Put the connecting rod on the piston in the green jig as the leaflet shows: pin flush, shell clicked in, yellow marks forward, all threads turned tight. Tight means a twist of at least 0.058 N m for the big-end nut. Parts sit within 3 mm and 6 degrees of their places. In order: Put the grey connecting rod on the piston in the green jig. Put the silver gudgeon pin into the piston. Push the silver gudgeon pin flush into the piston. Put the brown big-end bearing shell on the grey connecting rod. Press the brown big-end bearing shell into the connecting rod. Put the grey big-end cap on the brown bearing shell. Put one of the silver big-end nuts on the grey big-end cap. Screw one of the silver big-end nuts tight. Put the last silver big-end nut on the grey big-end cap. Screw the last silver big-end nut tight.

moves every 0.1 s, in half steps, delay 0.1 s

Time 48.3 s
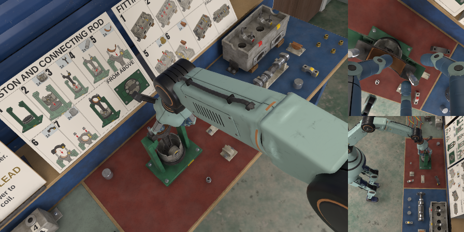C557 R470663351476593527571497571052t500467647i530517647m470518647e540581272

R500476503504500495500
R500450503508500496500
R504442501510500497500t500502499
R504454501507500500500t500506498
R502476501t500506498
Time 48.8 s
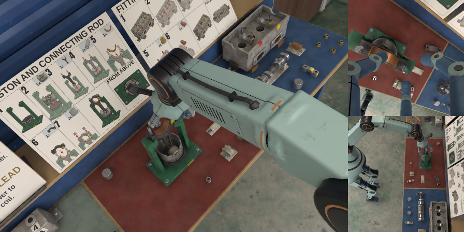C557 R471652352478592532571493570055t500462648i530517647m470518647e542578269

Rt500504499
Rt500502499
hold
R502498497500502500500t500501500i499500500m501499500
R514496488496514505500t500505499i494497498m506496498
R526496475493530510500t500503500i498499500m503498500
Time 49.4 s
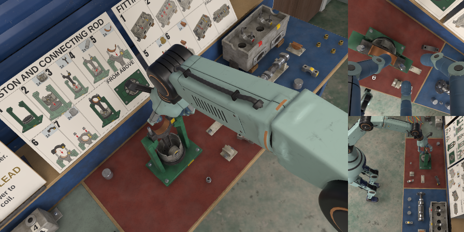C557 R471651351478592532572493569052t500466647i529517647m471517647e543576267

R541518459485548514500t500506499i492495498m508495498
R547546448476564515500t500500501i500500501m500500501
R542576444473568512500i501501501m498501501
R534596445471566508500m497502501
R528606446471564508500t500499500m498501500
